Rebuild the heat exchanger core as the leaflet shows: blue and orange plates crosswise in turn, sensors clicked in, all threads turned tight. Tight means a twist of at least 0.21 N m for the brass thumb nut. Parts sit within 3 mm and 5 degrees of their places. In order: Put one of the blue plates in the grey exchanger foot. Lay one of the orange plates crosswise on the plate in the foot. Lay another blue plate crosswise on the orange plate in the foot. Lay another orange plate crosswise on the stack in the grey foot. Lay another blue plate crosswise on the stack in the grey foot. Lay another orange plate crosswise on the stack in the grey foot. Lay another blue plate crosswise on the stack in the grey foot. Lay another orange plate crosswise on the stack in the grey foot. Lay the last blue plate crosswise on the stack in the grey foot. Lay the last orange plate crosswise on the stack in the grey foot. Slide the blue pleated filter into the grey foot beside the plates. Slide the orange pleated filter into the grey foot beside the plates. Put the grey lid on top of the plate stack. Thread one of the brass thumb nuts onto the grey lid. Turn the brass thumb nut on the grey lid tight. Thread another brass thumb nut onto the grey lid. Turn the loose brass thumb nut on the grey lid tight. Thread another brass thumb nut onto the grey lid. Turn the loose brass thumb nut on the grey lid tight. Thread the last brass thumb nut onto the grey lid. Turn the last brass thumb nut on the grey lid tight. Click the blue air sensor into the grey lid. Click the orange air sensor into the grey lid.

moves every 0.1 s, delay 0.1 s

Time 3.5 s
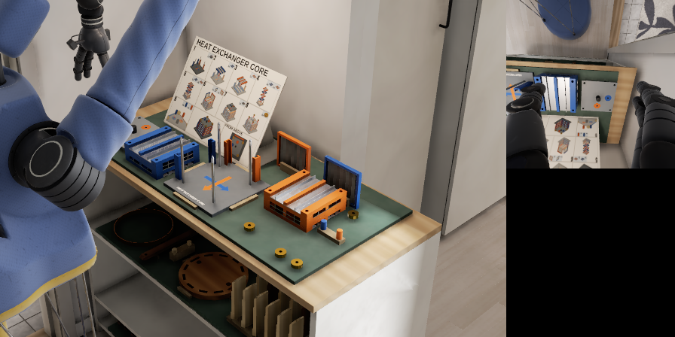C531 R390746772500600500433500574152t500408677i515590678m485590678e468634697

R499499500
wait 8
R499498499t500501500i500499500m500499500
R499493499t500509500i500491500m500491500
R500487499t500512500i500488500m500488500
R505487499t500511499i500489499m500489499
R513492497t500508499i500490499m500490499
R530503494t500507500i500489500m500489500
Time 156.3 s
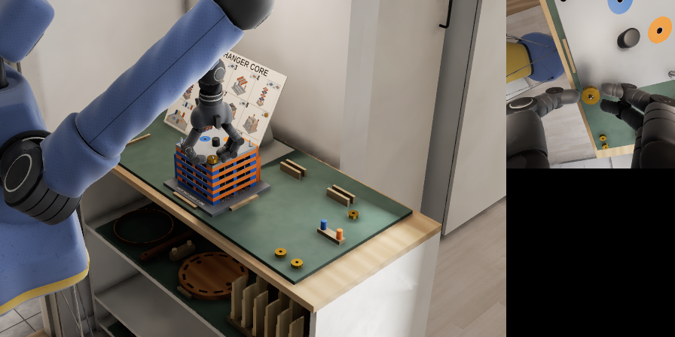C531 R475770705500600500586500551033t500471658i515527660m485527660e496625613

hold
hold
R498499500500502500500t500502500i500499500m500499500
Rt500505500i500495500m500495500
R499499500500503500500
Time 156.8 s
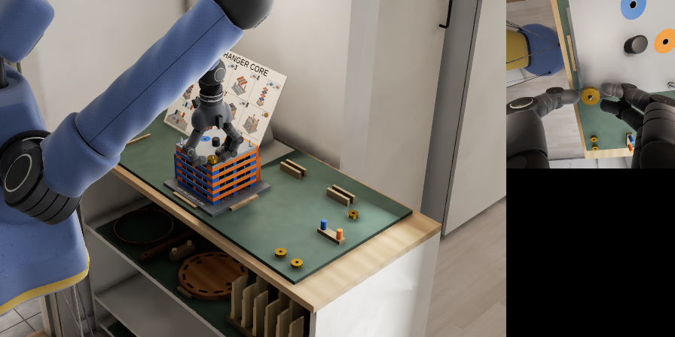C531 R475770705500600500585500552028t500474658i515525660m485524660e496625613

R499499501500503500500t500504500i500495500m500495500
R499499501500504500500t500498500i500496500m500495500
R499499501500505499500i500496500m500495500
R499499501500511499500i500496500m500495500e501501500
R498499500500519500500i500496500m500495500
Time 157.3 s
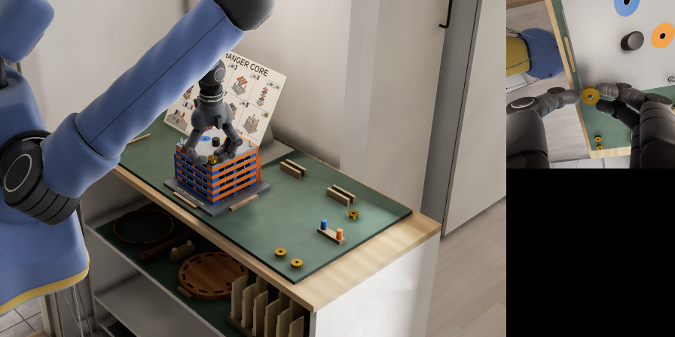C531 R476770705500600500590500543024t500473659i515519660m485518660e497625613

R498499500500531500500i500496500m500501500
R498499500500542500500i500499501m500501500e508508498
R498499500500547500500t500504499i500499500m500498499
R497499500500548500500t500507498i500498499m500494498e508509497
R497499500500549500500t500509497i500495497m500492497
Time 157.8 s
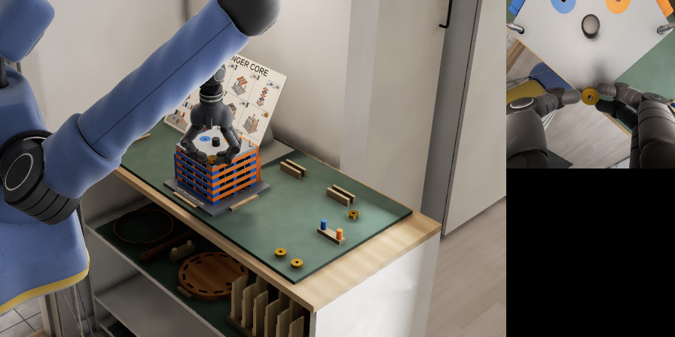C531 R475770705500600500593500464020t500476658i515517660m485519660e500629612

R498499500500549500500
R498499501500549500500t500507497i500494497m500492497e509510499
R498499501500550500500
R498499501500550499500i500494497
R498499501500551500500e507510499
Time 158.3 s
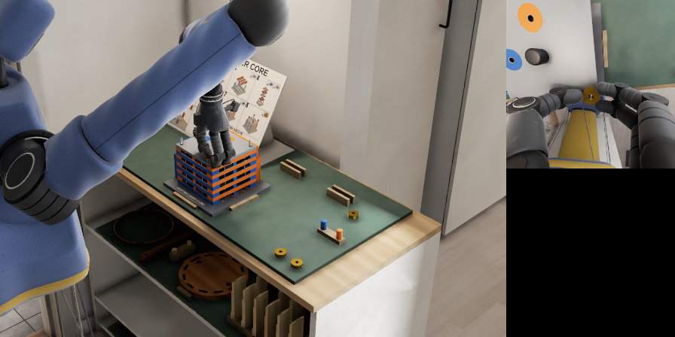C531 R475770705500600500538500408019t500477658i515517660m485518660e505634611

R498499501500551500500
R498499501500551500500
R498499501500550500500e507510499
R498499501500550500500
R498499501499549499500
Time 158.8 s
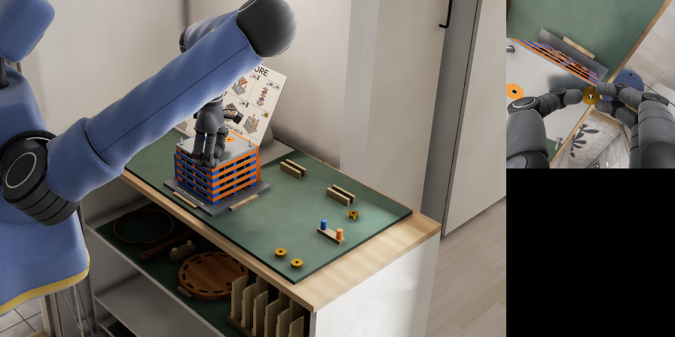C531 R476770705500600501442500419019t500476658i515517660m485517660e508638610

R498499501499550500500e507510500
R498499502500549500500
R499499501500549500500
R499499501500548500500e506509499
R499499501500548500500
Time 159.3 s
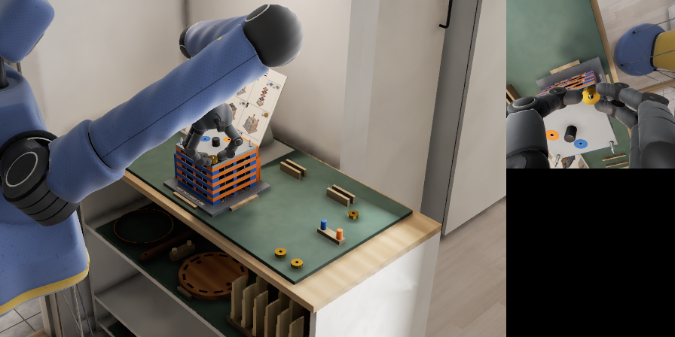C531 R476770705500600500401500485019t500476658i515517660m485517660e511643609

R498499501500549500500
R499499501500549500500e506510500
R499499501499548500500
R499499501499549500500e505508500
R499499501500549500500
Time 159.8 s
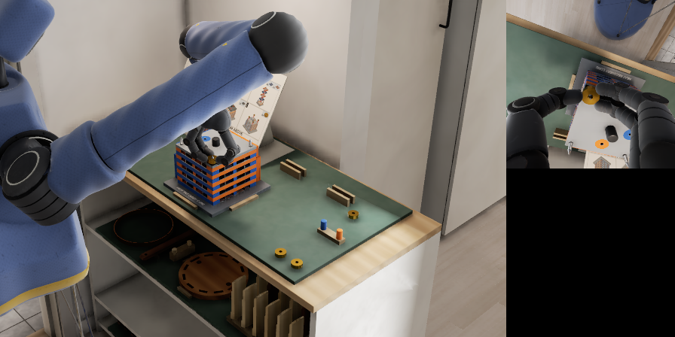C531 R476770705500600500433500574019t500476658i515517660m485517660e514647610

R499498501500549500500
R499499500500548500500e505509498
R499499500500548500500
R498498500500549500500e505508498
R499499500500549500500
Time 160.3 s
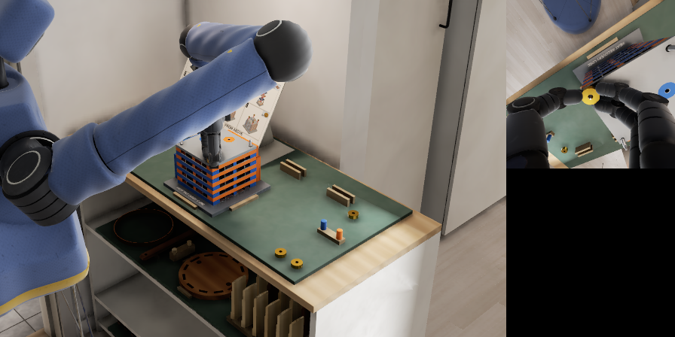C531 R476770705500600500505500600019t500476658i515517660m485517660e516651609

R499499500500549500500e504508499
R498499500500544500500
R498498500500527500500
hold
hold
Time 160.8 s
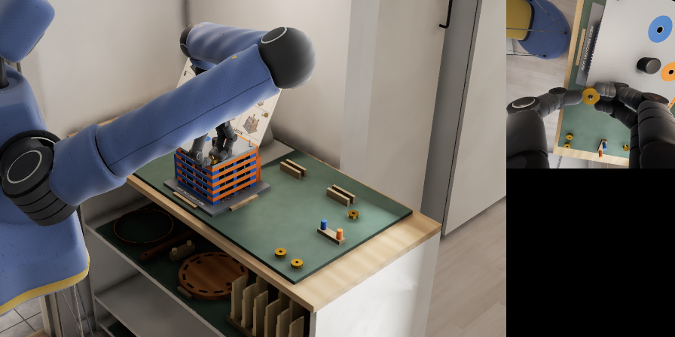C531 R476770705500600500561500579019t500476658i515517660m485517660e518654609

Ri500495498
R498499500500498500500t500503499i500498499m500496498
R498498500500495500500t500499500i500500499m500499500
R499498500500488499500t500498500i500501500m500501500
R499498501500480499500t500497500i500502500m500503500e498496499
